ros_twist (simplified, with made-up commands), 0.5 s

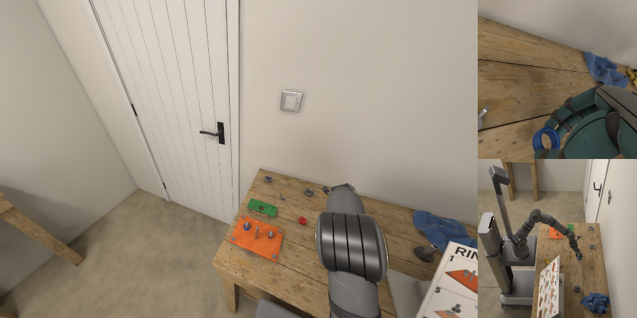R 543 -69 53, 1 -1 -100, 55 -84 1, 20, tips 13 22 104, 20 55 106, 5 54 106. Base. Camera 20 193 644, 74 31 -60, 39 -92 0

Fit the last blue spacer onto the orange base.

twist: {linear: {x: -0.124, y: 0.196, z: 0.020}, angular: {x: 0.00, y: -0.01, z: 0.08}}
gripper: {position: 0.005}
thumb: {thumb_x: 0.000, thumb_y: 0.000, thumb_z: 0.000}
index: {index_x: 0.000, index_y: 0.000, index_z: 0.000}
middle: {middle_x: 0.000, middle_y: 0.000, middle_z: 0.000}
cmd_vel: {linear: {x: 0.000, y: 0.000}, angular: {z: 0.000}}
